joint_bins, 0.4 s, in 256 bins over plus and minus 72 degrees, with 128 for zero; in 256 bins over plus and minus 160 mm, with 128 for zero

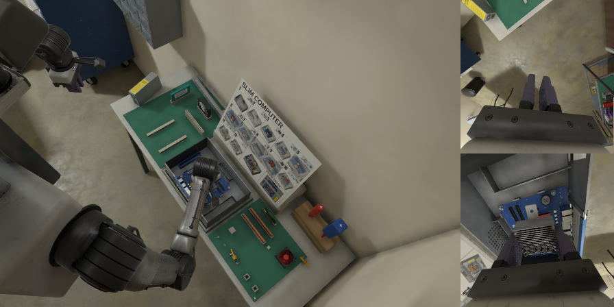R joints 4 12 -13 102 12 -100 -45, 420 -226 115, 6 0 -100, -86 50 -5, 57. L joints 119 52 -125 131 -84 70 6, 390 231 434, 0 0 -100, -91 -41 0, 12. Torso joints 577. Base. Camera 48 -431 1254, 42 15 -90, 48 -88 8

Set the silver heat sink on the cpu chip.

134 125 121 110 128 135 123 135 128 128 128 128 128 128 128 32 128 128 128 128
